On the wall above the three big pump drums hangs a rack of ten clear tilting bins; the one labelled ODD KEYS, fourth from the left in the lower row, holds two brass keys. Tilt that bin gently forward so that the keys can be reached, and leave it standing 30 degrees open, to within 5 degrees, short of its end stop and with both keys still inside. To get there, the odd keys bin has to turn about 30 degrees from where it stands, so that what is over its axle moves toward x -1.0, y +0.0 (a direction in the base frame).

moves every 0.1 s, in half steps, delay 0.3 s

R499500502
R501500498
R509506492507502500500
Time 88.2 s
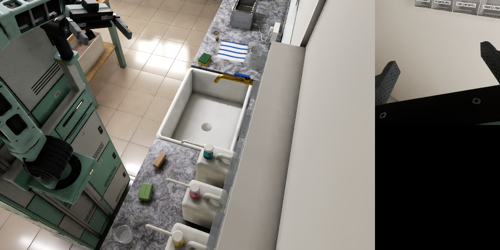C556 R446605386561507421573533560110e367598359

R522516481517506498500
R540528468531510496500
R554542453542516495500
R564554440553522490500
R572564429564530486500
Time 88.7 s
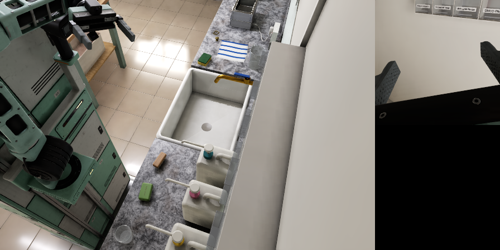C556 R450608383558515420576525560110e369597358

R575572422574540479500
R575578416581548474500
R574580413586558467500
R574576410589570460500
R571568411590580455500
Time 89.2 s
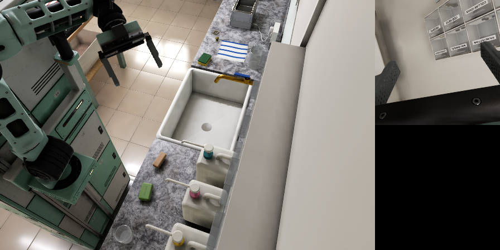C556 R468624365541553425591484538110e377597356

R571558408587588453500
R570546405582592449500
R570532402576596447500
R565520399569596450500
R558508398564590453500e524504478
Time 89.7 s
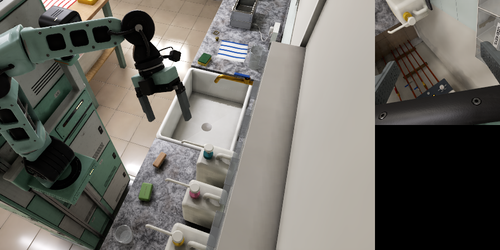C556 R486641342526587458573453449110e387597350

R548500398554584456500
R542492399551582456500
R534488400542572462500
R522486426529550472500
R513490447520536480500
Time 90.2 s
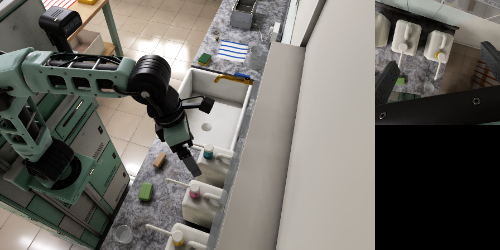C556 R500644317538590481496481402110e394598344

R506494469511522489500
hold
R497498500501502498500
R498498503
hold
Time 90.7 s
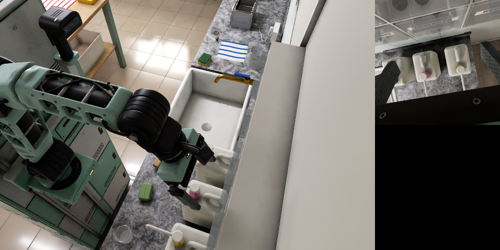C556 R504642305547587483466500406110e395598341

hold
hold
hold
R496496505
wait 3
R520512497498500499473
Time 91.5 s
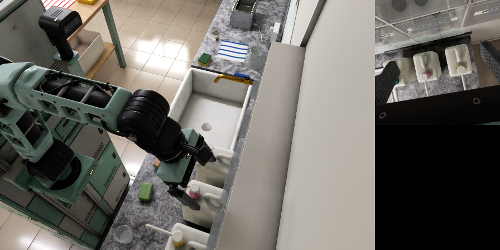C556 R504642305547587484467500406110e395598341

R540524490
R548528487e549512489
R540524488
R529516495
R519510495
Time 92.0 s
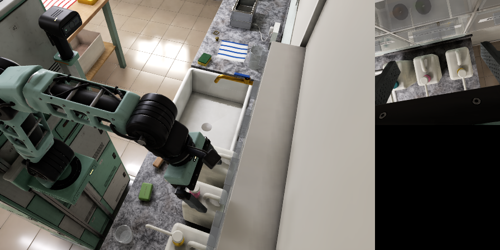C556 R510646303547587483467500406086e401600339

hold
R502500501
hold
hold
R497498500500500500470
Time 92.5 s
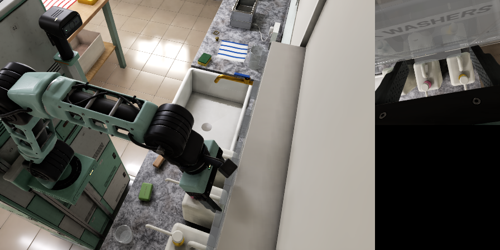C556 R515648302547586483467500406083e406601338

hold
hold
hold
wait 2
R496500505
R492500507500500497493
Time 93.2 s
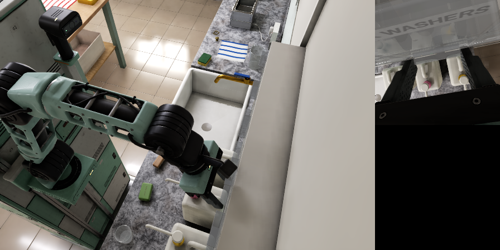C556 R515648302547587483467500406060e406601338

R485502509499500494500
R477504510498500493500
R472506514498500493500
R472508514498500493500
R472510514496500492500
R472512514496500492500
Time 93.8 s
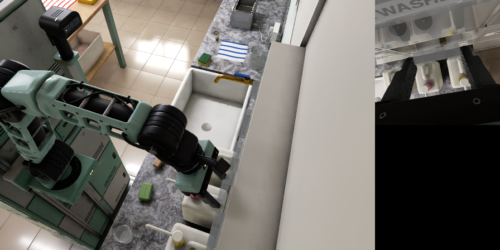C556 R512649302551584482467500406060e399599340

R472514514496500492500
R476512512498500493500
R480510510498500496500
R485508509500500497500
hold
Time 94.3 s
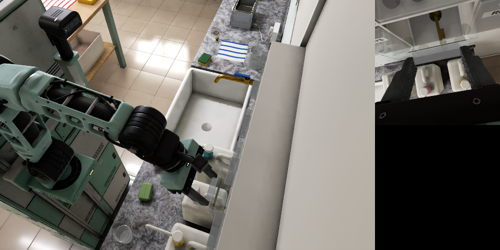C556 R506652305558579480467500406060e390597344

R494502505500500500500
R496500505
hold
hold
R498498503500500500523
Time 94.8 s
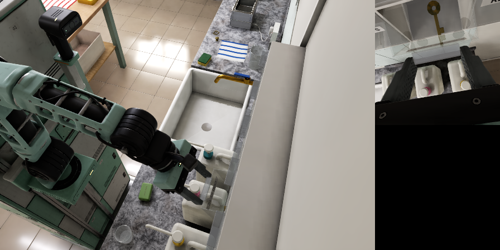C556 R504653305560577479467500406060e388597344

hold
hold
hold
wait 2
R491494505
R474488510
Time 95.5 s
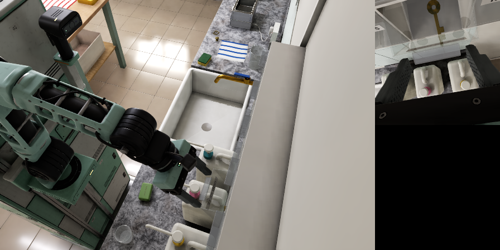C556 R504653306560577479467500406083e388597345

R453480519
R432472526
R425472528
R432474526
R454482517
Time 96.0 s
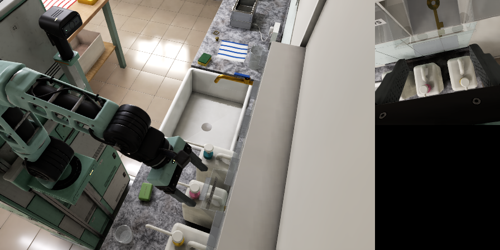C556 R498651308560577479467500406083e379597347

R478490509
R495498504
hold
hold
hold
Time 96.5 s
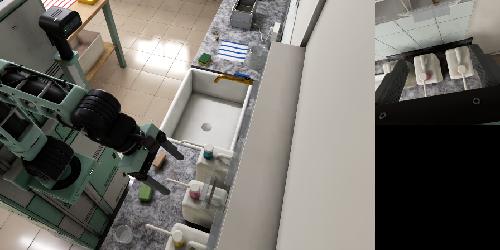C556 R486646312560577479467500406083e369597351

hold
hold
R499498502
hold
hold
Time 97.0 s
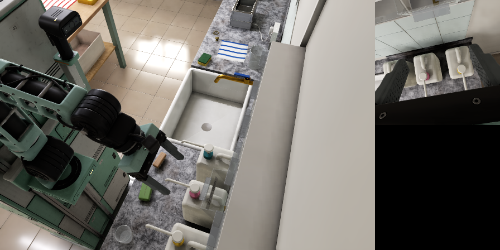C556 R486646312560577479467500406083e370597351

hold
hold
hold
hold
hold
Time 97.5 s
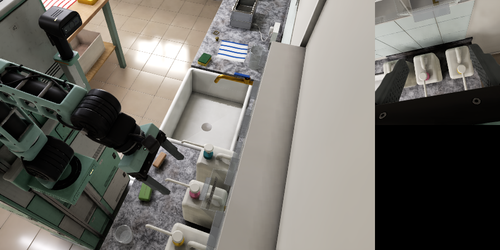C556 R486646312560577479467500406083e370597351

done
